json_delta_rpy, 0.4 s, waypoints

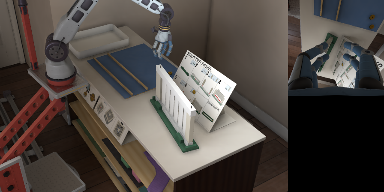R 720 -307 288, -8 1 -100, 99 14 -7, 40, tips 19 -28 146, 18 28 147, -18 28 147, -18 -28 146. Base. Camera -585 -1760 1404, 51 63 -58, 78 -63 0

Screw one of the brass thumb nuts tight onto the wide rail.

{"arm": {"position": {"x": 125.2, "y": 61.0, "z": -95.9}, "rotation": {"roll": 0.5, "pitch": -2.9, "yaw": 18.3}, "thumb": {"thumb_x": 0.0, "thumb_y": -0.5, "thumb_z": -0.5}, "index": {"index_x": 0.0, "index_y": 0.3, "index_z": -0.8}, "middle": {"middle_x": 0.0, "middle_y": -0.1, "middle_z": -0.7}, "ring": {"ring_x": 0.0, "ring_y": -0.3, "ring_z": -0.6}}, "base": {"forward": 0.0, "left": 0.2, "turn_left": 0.0}}
